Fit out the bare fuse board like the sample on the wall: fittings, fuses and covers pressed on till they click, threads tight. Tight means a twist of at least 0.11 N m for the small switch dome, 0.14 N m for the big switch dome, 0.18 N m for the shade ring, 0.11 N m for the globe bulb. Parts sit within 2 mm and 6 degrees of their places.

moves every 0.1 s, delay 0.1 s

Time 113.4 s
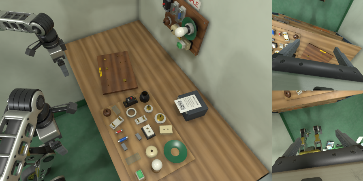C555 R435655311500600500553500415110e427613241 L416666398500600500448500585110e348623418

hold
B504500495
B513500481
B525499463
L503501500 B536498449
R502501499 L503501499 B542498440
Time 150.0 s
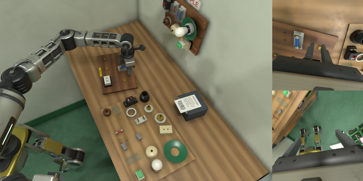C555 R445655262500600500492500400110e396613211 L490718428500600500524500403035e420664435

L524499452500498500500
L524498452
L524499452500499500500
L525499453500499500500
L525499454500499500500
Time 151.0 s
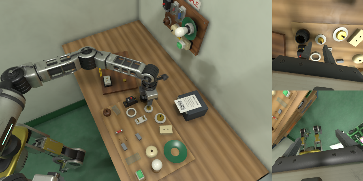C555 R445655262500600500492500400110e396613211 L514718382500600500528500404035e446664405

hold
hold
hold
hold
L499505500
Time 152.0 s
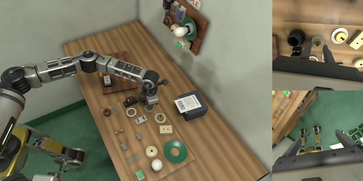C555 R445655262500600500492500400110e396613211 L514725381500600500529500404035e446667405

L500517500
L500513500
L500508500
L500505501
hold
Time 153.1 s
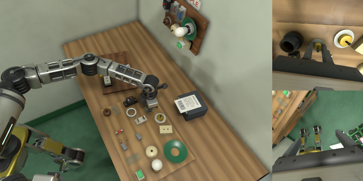C555 R445655262500600500492500400110e396613211 L514731381500600500529500404027e446669404

hold
L500501500500500500496
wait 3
L500493500
L500484501
L499473502
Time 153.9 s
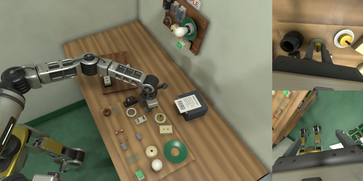C555 R445655262500600500492500400110e396613211 L514729381500600500529500404023e446668404

L495468506
L486472519500501500500
L476480532
L471491539
L469498540500501501500
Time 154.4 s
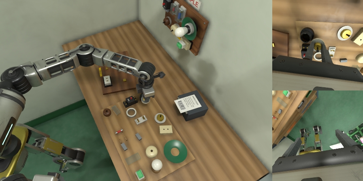C555 R445655262500600500492500400110e396613211 L506716391501600500528500404023e437663419

L469502541
L469502541500501500500
L469502541
L469501541499501501500
L469501541
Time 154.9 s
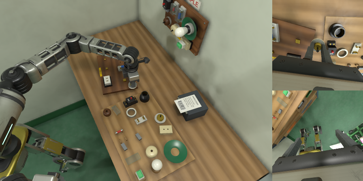C555 R445655262500600500492500400110e396613211 L489716414500600500527500404023e418663436

L469502541500501500500
L470502541
L470502541
L469502541500501501500
L469501541
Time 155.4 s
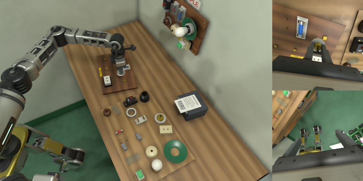C555 R445655262500600500492500400110e396613211 L472717437500600500525500403023e399661445

L469501542
L469502542501501500500
L470502540
L471502538500501500500
L475504533
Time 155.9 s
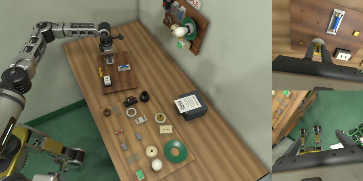C555 R445655262500600500492500400110e396613211 L455718460500600500523500403023e383658447

L481507526
L489511515
L497513505
L500509500
hold
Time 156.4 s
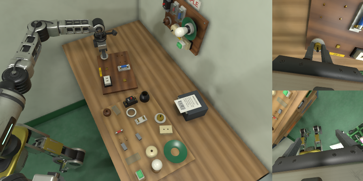C555 R445655262500600500492500400110e396613211 L448724469500600500523500403023e381658447

hold
L500499500
L500500500
L500503499
L500506498
L500506498
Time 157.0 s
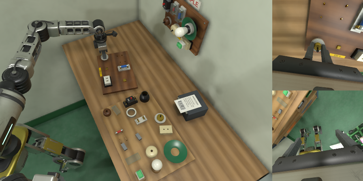C555 R445655262500600500492500400110e396613211 L448725469500600500523500403023e381658447

L501505499
L500506500
L500506500500499500500
L500506500500493500500
L500505500500486500500
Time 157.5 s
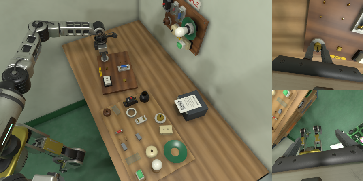C555 R445655262500600500492500400110e396613211 L448727469500600501525500403023e381658447

L500505499499483500500
L500505499499482500500
L500505499500482500500
L500506499500482501500
L500506499499482501500
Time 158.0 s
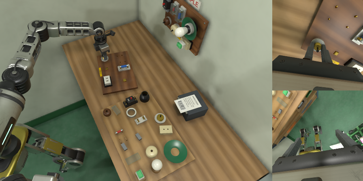C555 R445655262500600500492500400110e396613211 L448727469501600501555500416023e381658447

L500506499499481500500e500504501
L500506499499481500500
L500506499499482500500
L500506499499482501500
L500506499500483501500
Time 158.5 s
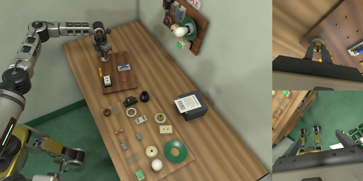C555 R445655262500600500492500400110e396613211 L448727469501600500580500440023e381658447

L500506499500490500500
hold
hold
L500505499499492501500
L500505499499484501500
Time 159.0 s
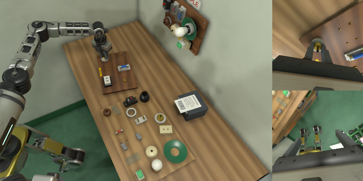C555 R445655262500600500492500400110e396613211 L448727469501600501587500450023e381658447

L500505499499482500500
L500505499500482500500
L500505499500482501500
L500505499499482501500
L500505499499482500500
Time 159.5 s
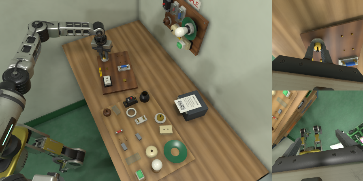C555 R445655262500600500492500400110e396613211 L448727469500600501599500484023e381658447

L500505499499482500500
L500501500500482500500
L500501500500482500500
L500501500500482500500
L500501500500482500500
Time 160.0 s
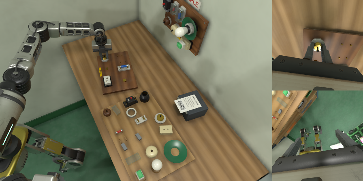C555 R445655262500600500492500400110e396613211 L448728469500600500598500518024e381658447

L500501500500482500500
L500501500500483500500
L500501501500485500500
L500501501500488500500
L500501500500495500500
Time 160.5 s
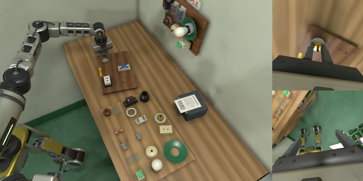C555 R445655262500600500492500400110e396613211 L449728469500600500589500546023e381658447

L500501500500501500500
L500504500500502500500
L500506500
L500509500
L500512500
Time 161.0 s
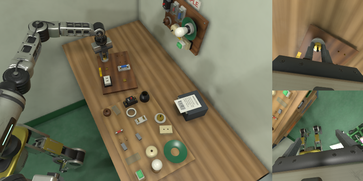C555 R445655262500600500492500400110e396613211 L448728469500600501588499547023e381658447

L500515500
L500516500
L500517500
hold
hold
L500511500
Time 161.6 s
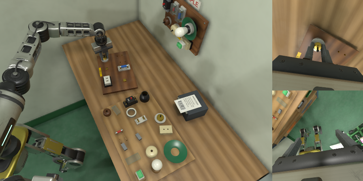C555 R445655261500600500492500400110e396613211 L448728469500600500588499547023e382658447

L500505500
L500501500
L500498500
hold
hold
L500498500500501500510
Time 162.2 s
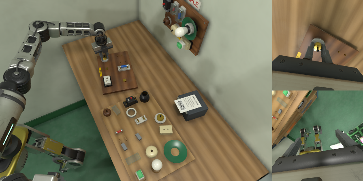C555 R445655262500600500492500400110e396613211 L448728469500600500588500547023e381658447

L500498500500501500507
hold
hold
hold
hold
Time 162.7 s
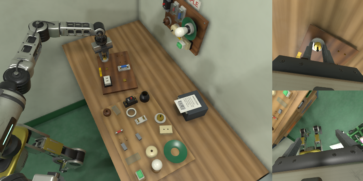C555 R445655262500600500492500400110e396613211 L448727469500600500589500547030e381658447

L500499500
L500492500
L500483499
L501476493500502500500
L502473485500504500500
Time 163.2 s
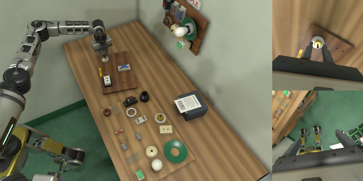C555 R445655262500600500492500400110e396613211 L449721467500600500589500545030e380657447

L503481470500509500500
L505491455500514500500
L507499448500516501500
L507503447500516501521
L506504447499516500500
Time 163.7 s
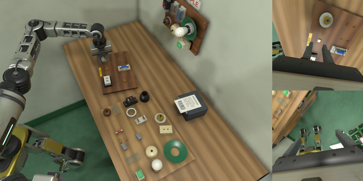C555 R445655262500600500492500400110e396613211 L452716444500600501598500522035e380657447

L506504447499516500500
L506504448499515500500
L507504448499516500500
L507503447500516500500
L506503447500516500500
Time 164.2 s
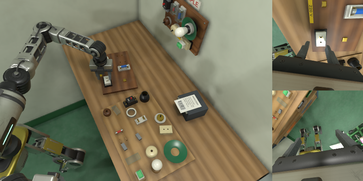C555 R445655262500600500492500400110e396613211 L455718415500600501600500492051e390661446

L506504448499516500500
L506504448499516501500e538509490
L506504448500515501500e540510486
L507503450500515500500e539511484
L505504457499513500500
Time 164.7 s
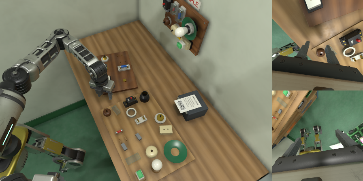C555 R445655262500600500491500400110e396613211 L458720386499600501593501462051e411667440

L504504466500510499500
L502508478500506500500
L501512490499503500500
L501509498
L500503500
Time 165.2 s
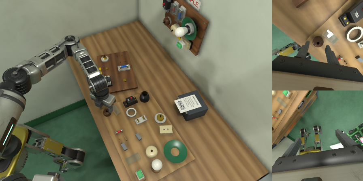C555 R445655262500600500492500400110e396613211 L459724376500600500588500453051e419670435

hold
hold
L500505500
L501510499
L501513499
L501514499
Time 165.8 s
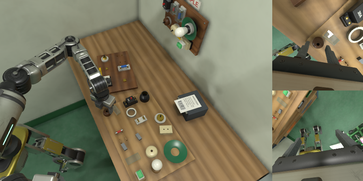C555 R445655262500600500492500400110e396613211 L460727375500600500588500453051e419672435

L500513500
L500510500
L500507500
L500504500
hold
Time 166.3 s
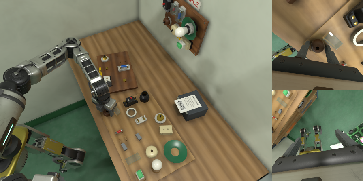C555 R445655262500600500492500400110e396613211 L460732375500600500588500453051e419673434

hold
L500500500500500500497
hold
L500500500500500500497
hold
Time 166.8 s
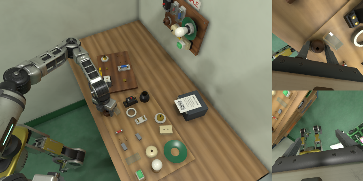C555 R445655262500600500492500400110e396613211 L460733375500600500588500453045e419673434

L500500500500500500497
hold
L500500500500500500497
hold
L500500500500500500497
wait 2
L500491501
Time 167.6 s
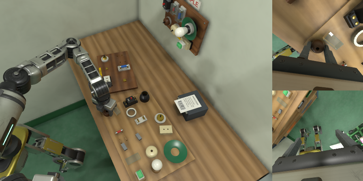C555 R445655262500600500492500400110e396613211 L460733375500600500588500453041e419673434

L499482503500499500500
L499476510500494500500
L498473520500489500500
L496476534500482500500
L494483545500476501500
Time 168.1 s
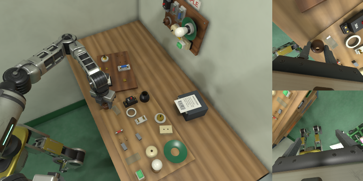C555 R445655262500600500492500400110e396613211 L459720384500600500595499468041e412668439

L493490551500473501500
L493495552500471500500
L494497553501471500500
L494498553501472500500
L493498553500471500500
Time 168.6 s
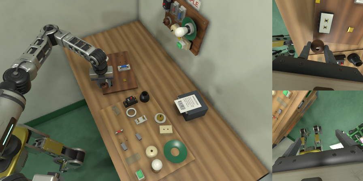C555 R445655262500600500492500400110e396613211 L455717413500600500598500522041e391661446

L493497553500471500500
L493497552500472500500
L494498552501472500500
L494498553501471500500
L494498553500471500500
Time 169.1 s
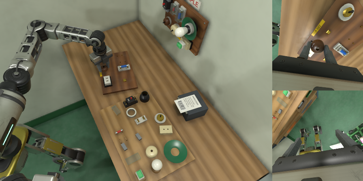C555 R445655262500600500492500400110e396613211 L452715442500600500571500570041e380656447

L493498552500472500500
L493499549501473500500e499502501
L495505541501478500500e502506501
L497512531500484500500e505504500
L498515518500491500500
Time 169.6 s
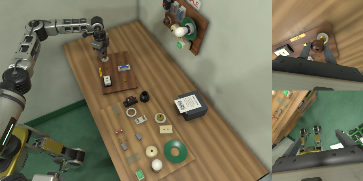C555 R445655262500600500492500400110e396613211 L449718467500600499533501594041e380657447

L499515507501496500500
L500509501
L500503500
hold
hold
L500503500
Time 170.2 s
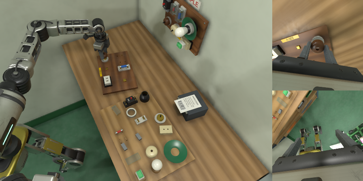C555 R445655262500600500492500400110e396613211 L448722469500600500530500596041e380657447

L501507501
L501510501
L500510500
L500508500
L500505500500502500500
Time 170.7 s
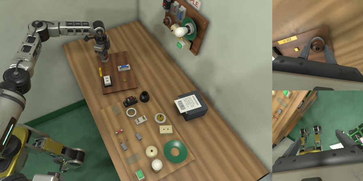C555 R445655262500600500492500400110e396613211 L448726469500600500530500595041e381658447

L500502500500511500500
L500502500500524500500
L500502500500538500500
L500502500500547500500
L500502500500551500500
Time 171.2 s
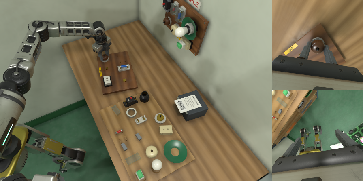C555 R445655262500600500492500400110e396613211 L448726469500600500574500567041e381658447

L500502500500553500500
L500502500500553500500
L500502500500553500500
L500502500500553500500
L500502500500553500500
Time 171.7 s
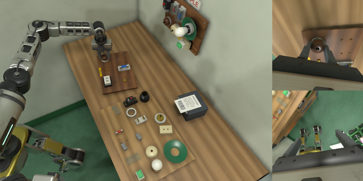C555 R445655262500600500492500400110e396613211 L448726469500600500597500474041e381657447

L500502500500553500500
L500502500500552500500
L500502500500552500500e499502501
L500502500500553500500
L500502500500553500500
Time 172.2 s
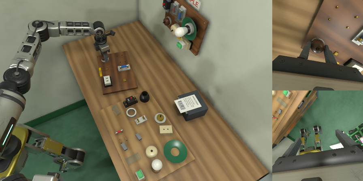C555 R445655262500600500492500400110e396613211 L448726469500600500531500405041e381657447

L500502500500553500500
L500502500500553500500
L500501500500553500500
L500501500500553500500
L500501500500552500500
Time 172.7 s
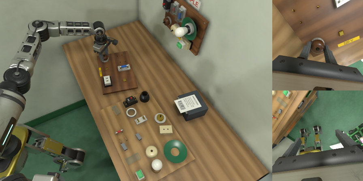C555 R445655262500600500492500400110e396613211 L448727469500600500437500422041e381657447

L500501500500552500500e499502501
L500501500500552500500
L500501500500552500500
L500501500500552500500
L500501500500552500500
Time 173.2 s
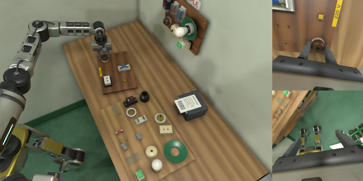C555 R445655262500600500492500400110e396613211 L448727469500600500400500500041e381658447

L500501500500551500500
L500501500500545500500
L500501500500535500500
L500501500500520500500
hold
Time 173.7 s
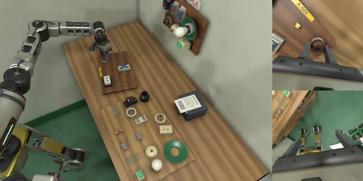C555 R445655262500600500492500400110e396613211 L448727469500600500432500574041e381657447

hold
hold
L500501500500500500505
hold
hold
hold
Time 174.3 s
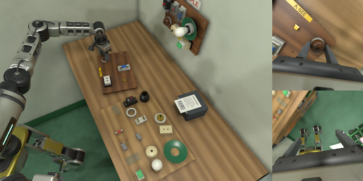C555 R445655262500600500492500400110e396613211 L448727469500600500433500574046e381657447

L500500500500493500500
L500500500500480500500
L500500500500467500500e499502501
L500499500500456500500
L501499500500449500500
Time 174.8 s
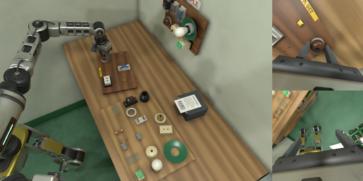C555 R445655262500600500492500400110e396613211 L448727469500600500411500545046e381658447

L500500500500447500500
L500500500500447500500
L500500500500447499500
L500500500500447500500
L500499500500447500500
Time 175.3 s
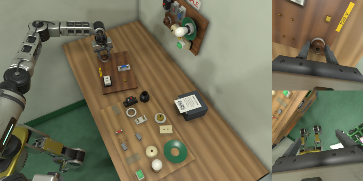C555 R445655262500600500492500400110e396613211 L448727469500600500414500448046e381657447

L500500499500447500500e499502501
L500500500500447500500
L500500500500447500500
L500500500500447500500
L500500500500448500500
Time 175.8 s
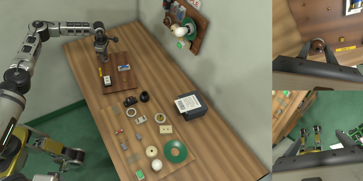C555 R445655262500600500492500400110e396613211 L448727469500600500499500400046e381657447

L500500500500447500500
L500500500500447500500
L500500500500447500500
L500500500500447500500
L500500500500447500500e498503501
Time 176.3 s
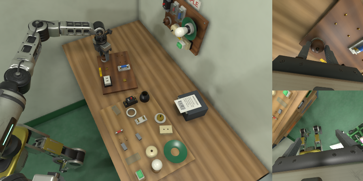C555 R445655262500600500492500400110e396613211 L448727469500600500584500446046e381657447

L500500500500447500500
L500500500500447500500
L500500500500448501500
L500500500500448500500
L500500500500455500500
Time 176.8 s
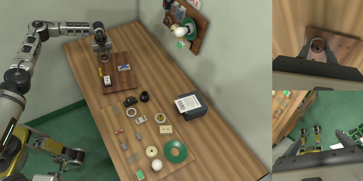C555 R445655262500600500492500400110e396613211 L448727469500600500591500542046e381657447

L500500500500469500500
L500500500500483500497
L500500500500493500500
L500500500500498500497
hold
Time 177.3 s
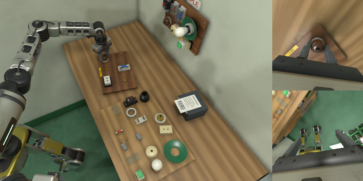C555 R445655262500600500492500400110e396613211 L448727469500600500566500575041e381657447

L500500500500500500497
hold
L500500500500507500500
L500500500500518500500
L500500500500530500500
L500500500500543500500
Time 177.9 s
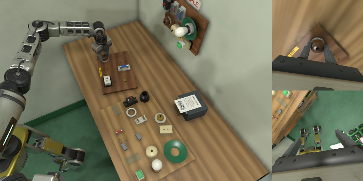C555 R445655262500600500492500400110e396613211 L448727469500600500579500562041e381657447

L500500500500550500500
L500500500500551500500
L500500500500551500500
L500500500500552500500
L500500500500552500500e499503501
